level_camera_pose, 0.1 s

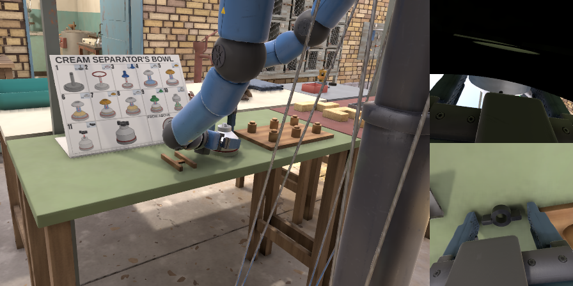R 42 361 1182, 0 100 0, 82 0 58, 74. L 43 339 1020, 55 29 78, -82 0 58, 94. Base. Camera 379, 2 33 95, 100 -6 0
R510590545500600500582500558074 L511585505555529578418500558094 B500500500

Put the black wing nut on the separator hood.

R510591545500600500582500558044 L511585506555529578418500558077
